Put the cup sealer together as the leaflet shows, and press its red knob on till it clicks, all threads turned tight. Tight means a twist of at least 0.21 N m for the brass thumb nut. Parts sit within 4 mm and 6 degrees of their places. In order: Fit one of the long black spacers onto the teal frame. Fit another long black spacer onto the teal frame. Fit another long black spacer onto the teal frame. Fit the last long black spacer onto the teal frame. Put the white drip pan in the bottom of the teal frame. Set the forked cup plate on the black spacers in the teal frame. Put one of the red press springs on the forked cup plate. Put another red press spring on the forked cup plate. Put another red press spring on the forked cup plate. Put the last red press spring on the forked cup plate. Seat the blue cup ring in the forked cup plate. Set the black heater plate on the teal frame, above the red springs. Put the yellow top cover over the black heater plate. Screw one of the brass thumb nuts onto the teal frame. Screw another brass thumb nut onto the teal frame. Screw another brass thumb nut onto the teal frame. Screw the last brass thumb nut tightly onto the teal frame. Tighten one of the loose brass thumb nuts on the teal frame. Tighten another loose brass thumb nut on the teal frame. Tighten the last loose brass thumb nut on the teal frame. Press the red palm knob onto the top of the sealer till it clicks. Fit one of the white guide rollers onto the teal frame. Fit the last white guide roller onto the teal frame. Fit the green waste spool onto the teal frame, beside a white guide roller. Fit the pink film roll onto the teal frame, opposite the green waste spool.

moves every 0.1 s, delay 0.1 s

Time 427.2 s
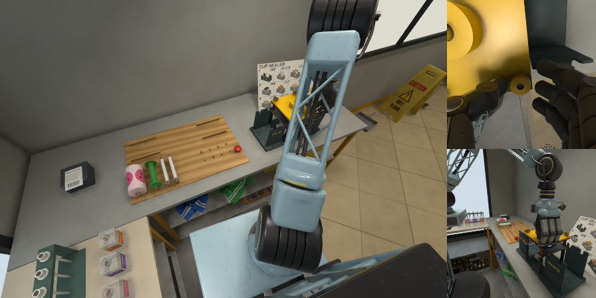C553 R617665443500600500592500539038t500468676i530529678m500529678r470528678e559536364 E481553

R499500500500450501500
R501500500500450501500
R500500500500450500500
R499500500500450500500
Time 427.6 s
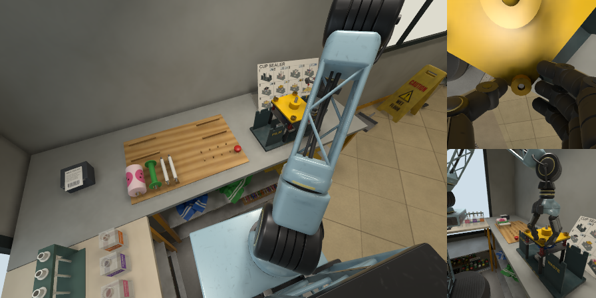C553 R617665443500600500543500590038t500468676i530529678m500529678r470528678e566535360 E481553

R499500500500449501500
R501500500500449501500
R501500499500449501500
R499499500500450500500
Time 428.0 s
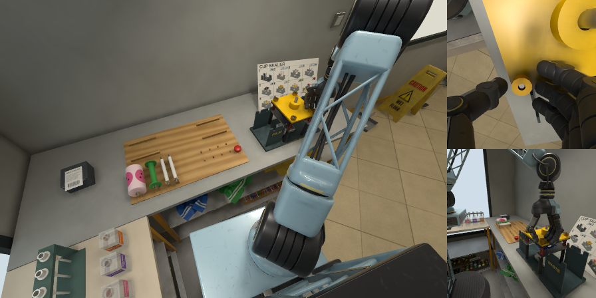C553 R617665443500600500472500596038t500468676i530529678m500529678r470528678e574535356 E481553

R499500500500450500500
R499500500500449500500
R500500500500452501500
R501499500500460501500
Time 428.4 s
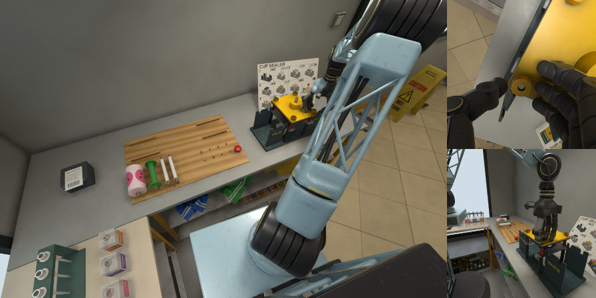C553 R617665443500600500416500554038t500468676i530529678m500529678r470528678e581535352 E481553

R501500502500470500500
R501501506500479500500
R501501509500486500500
R502500506500493500500
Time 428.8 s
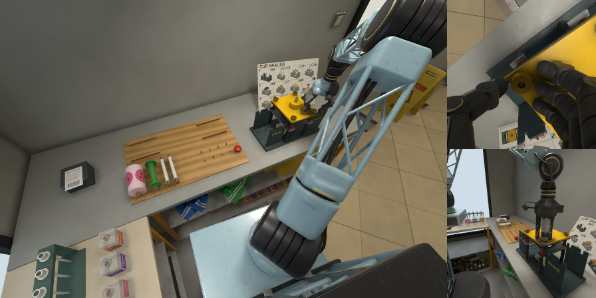C553 R618665445500600500403500523038t500468676i530529678m500529678r470528678e585537352 E481553

hold
hold
R500500500500500500500t500503500i500498500m500498500r500498500
Rt500505500i500496500m500496500r500495500
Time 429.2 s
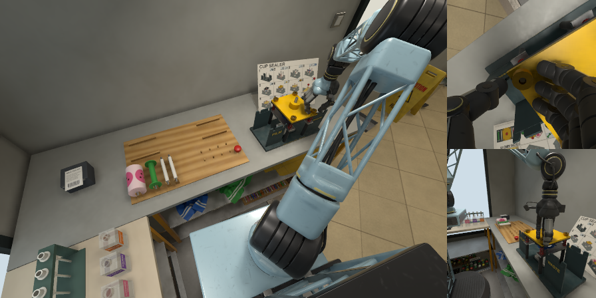C553 R618665446500600500402500521037t500469676i530529678m500529678r470528678e585537352 E481553

Rt500505500i500496500m500496500
R499500500t500505500i500496500m500496500r500495500
Rt500505500i500496500m500496500r500495500
Rt500505500i500496500m500496500r500495500
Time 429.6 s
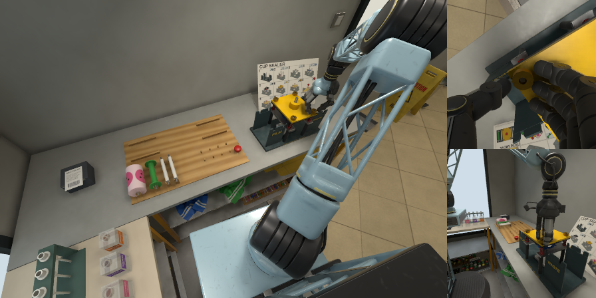C553 R618665446500600500402500521026t500475676i530524678m500524678r470522678e585537352 E481553

Rt500505500i500496500m500496500r500495500
Rt500505500i500496500m500496500r500495500
Rt500500499i500496500m500501500r500495500
Rt500499500i500496500m500501500r500495500
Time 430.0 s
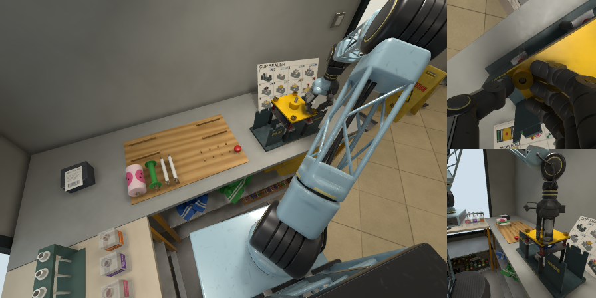C553 R618665446500600500402500521021t500478676i530519678m500522678r470516678e585537352 E481553

Ri500496500r500495500
Ri500496500r500495500
Ri500496500r500495500
Ri500496500r500495500
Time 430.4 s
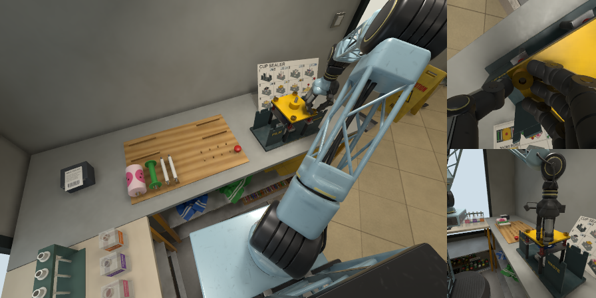C553 R618665446500600500402500521022t500477676i530515678m500523678r470510678e585537352 E481553

Rt500502500i500499500r500499500
Rt500511496i500496498m500495498r500496498
Rt500516494i500494497m500492498r500495497
Ri500493497r500495497
Rt500516494i500492497m500491498r500495498
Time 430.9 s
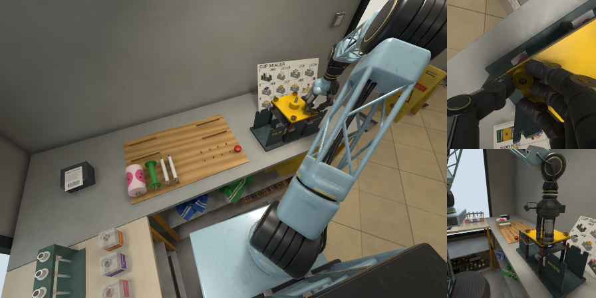C553 R618665446500600500402500521018t500480675i530513677m500521678r470505676e585537352 E481553

Rt500518492i500490496m500489496r500495498
Rt500521490i500489495m500487495r500495497
Rt500523489i500487495m500486495r500495498
Rt500526487i500486494m500484494r500495498
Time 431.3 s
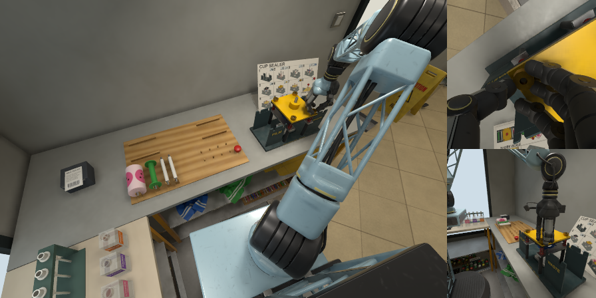C553 R618665446500600500402500521016t500481675i530512677m500521678r470499673e585537352 E481553

R499499500500503500500
R500499500500512500500t500527487i500485494m500482494r500497499
R501499499500522500500
R501499499500533499500
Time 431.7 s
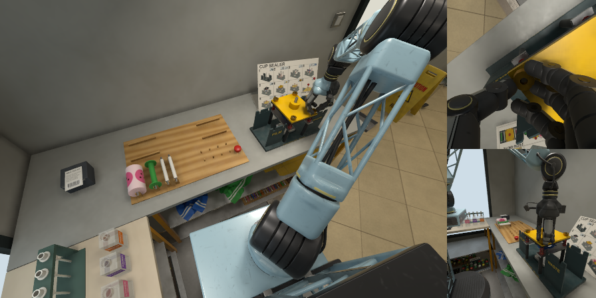C553 R619665446500600500405500531016t500482675i530512677m500521678r470495672e584537353 E481553

R502499498500539499500
R502499498500542499500
R502499498500543499500
R502499498500543499500
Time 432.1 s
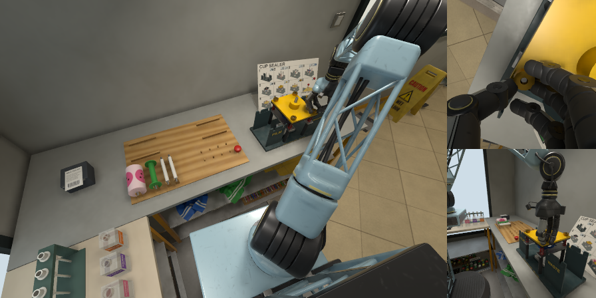C553 R620665445500600500435500576015t500483675i530512677m500522678r470494671e578536355 E481553

R501499498500542499500
R501499498500540499500
R501499498500537499500
R501499498500534499500
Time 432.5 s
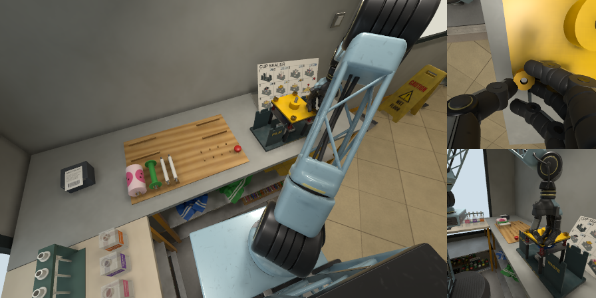C553 R620665443500600500486500599016t500483675i530512677m500522678r470494671e573535357 E481553

R501499498500531499500
R501499499499527500500
R501499499499522500500
R501499500500518499500t500525487m500480493
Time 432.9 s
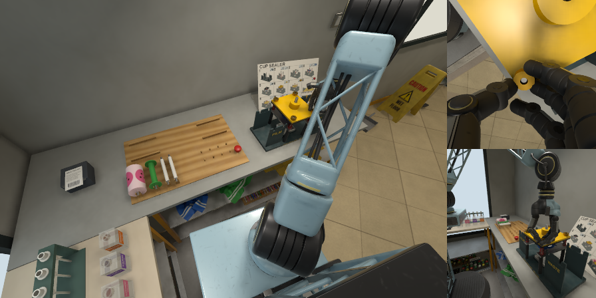C553 R620665442499600500526500597016t500483675i530511677m500522678r470494671e569535359 E481553

R502499500500514499500
R502499500
hold
hold
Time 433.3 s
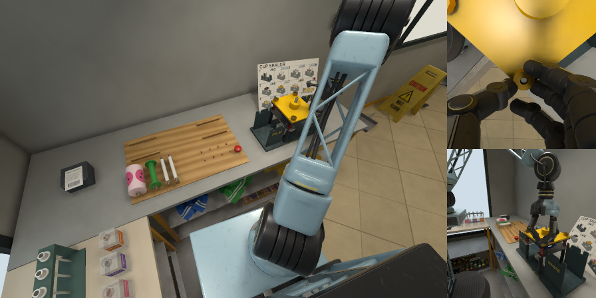C553 R620665442500600500539500592016t500483675i530511677m500522678r470494671e568535359 E481553

R502499500500506500500
R502499500500511500500
R502499499499516499500
R502499499499519499500
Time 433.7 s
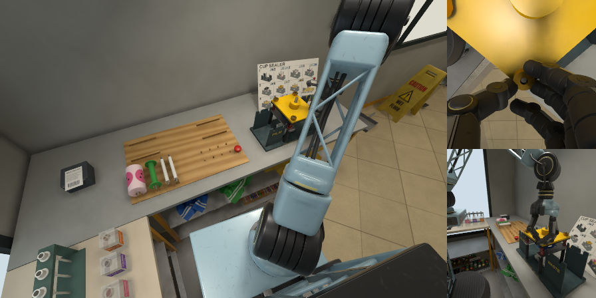C553 R619665441500600500547500588016t500483675i530511677m500522678r470494671e566535360 E481553

R502499499500520500500
R502499499500520500500
R502499499500518499500
R502499499500515499500
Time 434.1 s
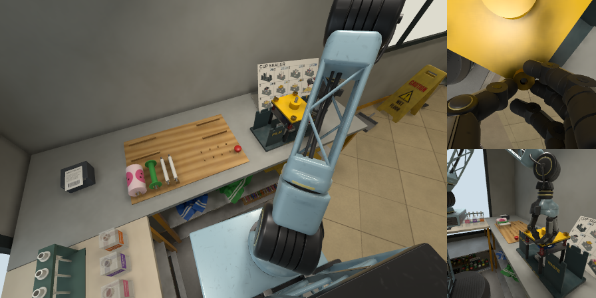C553 R619665441500600500568500574016t500483675i530510677m500522678r470494671e563535361 E481553

R503499499500509500500
Ri500488495m500479492
hold
hold
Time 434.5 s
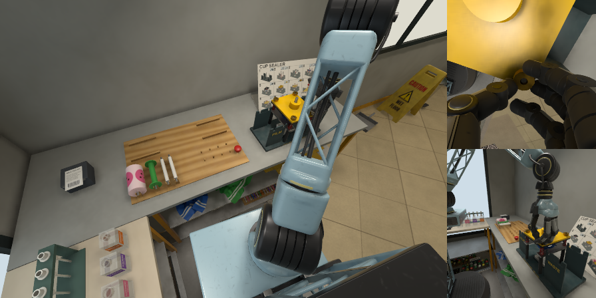C553 R619665441500600500574500568016t500483675i530510677m500522678r470494671e563535361 E481553

R503499499499507500500
R503499499499512500500
R503499498500514499500
R503499498500513499500
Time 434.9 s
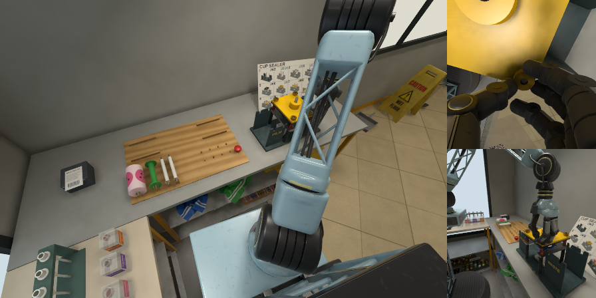C553 R618665441500600500580500559016t500483675i530510677m500523678r470494671e561535361 E481553

R503499498500509500500
Rt500525488i500489495m500478491
R504498499500503500500
hold
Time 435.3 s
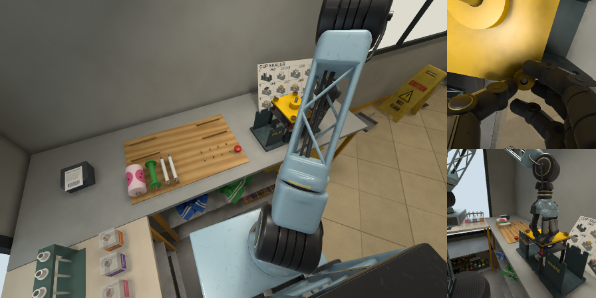C553 R618665441500600500584500554017t500483675i530509677m500523678r470494671e561535362 E481553

R500500500500500500500
hold
hold
hold
R500500500500500500500
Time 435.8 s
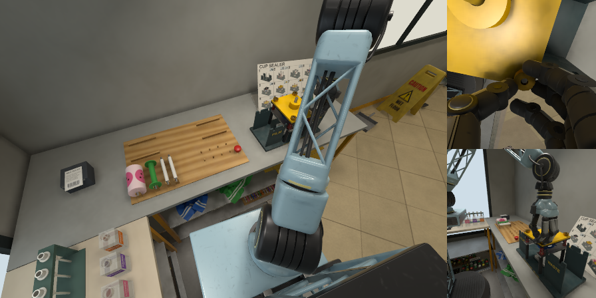C553 R618665441500600500583500556017t500483675i530510677m500523678r470494671e561535361 E481553

hold
Rt500524488m500476490
hold
Rt500523489i500489495m500477491
R501499500500503500500t500511496i500495498m500489497
R503499499499505500500t500499500i500500501m500500501
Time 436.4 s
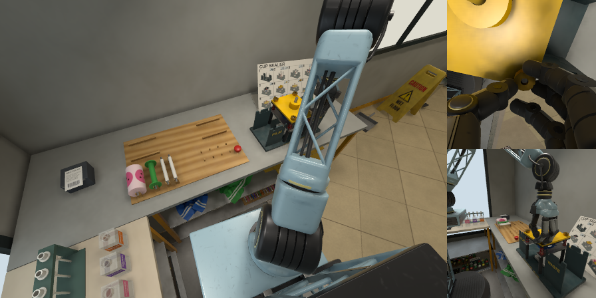C553 R618665441500600501582500557017t500483675i530510677m500523678r470494671e561535361 E481553

R504498499499505500500i500501500m500501500r500501500
R504499499
Rt500501499i500502499m500501499r500502500
R504499498t500500499i500504500m500501500r500503500
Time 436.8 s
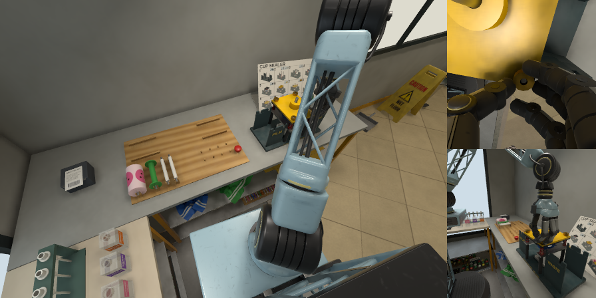C553 R618665441500600500585500553022t500480675i530509677m500525678r470495671e561535362 E481553

Rt500496500i500509501m500505500r500508502
Rt500491500i500519501m500508500r500519504
Rt500487500i500524501m500509500r500526505
Ri500520500m500505500r500523504
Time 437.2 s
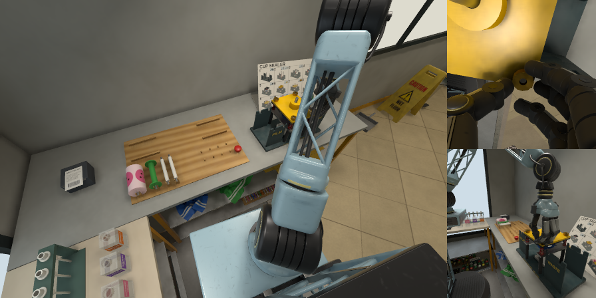C553 R619665440500600500585500553034t500474675i530521677m500531678r470508674e561535362 E481553

R499500500t500496501i500506501m500501500r500515503
Rt500501501i500498501m500499500r500508502
Ri500495501m500498500r500504501
Rt500502500i500496500m500497500
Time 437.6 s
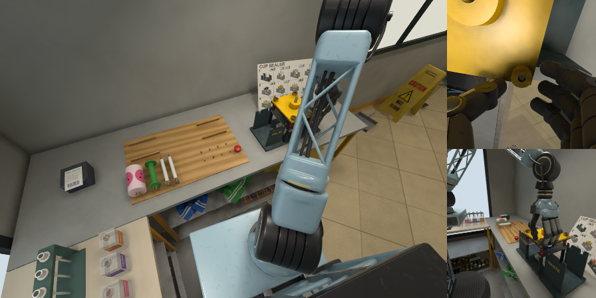C553 R619665440500600500585500553042t500468676i530531678m500534678r470527678e561535362 E481553

Rm500497500
R499499500m500497500
R499495500m500497500
R500490500
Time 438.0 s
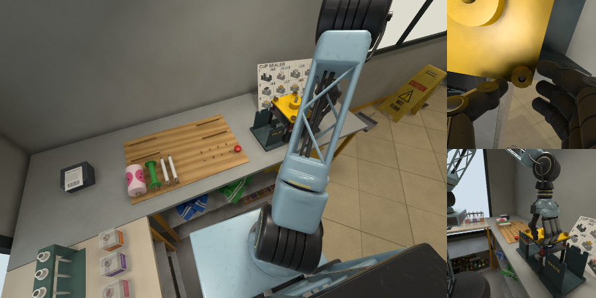C553 R619665440500600500585500553038t500469676i530529678m500530678r470528678e560535361 E481553

R500487500
R500488500
R500491500
hold
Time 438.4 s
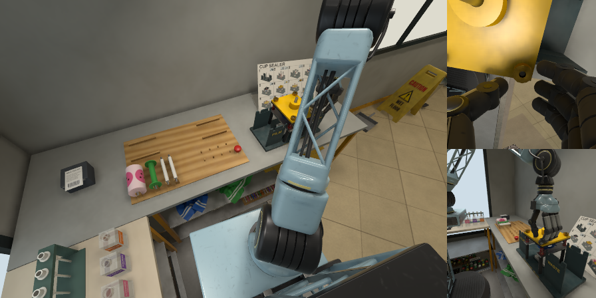C553 R619660440500600500585500553036t500469676i530529678m500529678r470528678e560533360 E481553

hold
hold
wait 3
R501499500
hold
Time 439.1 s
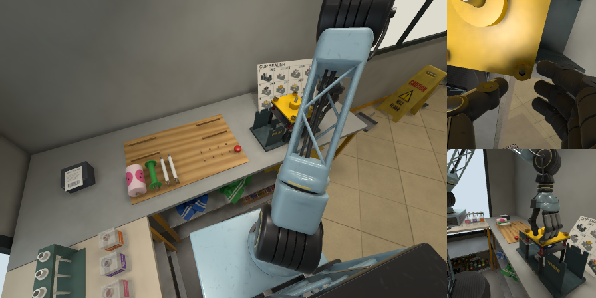C553 R619659440500600500585500553036t500469676i530529678m500529678r470528678e560533360 E481553

hold
hold
R500494500
R500486500
R499474501500497500500
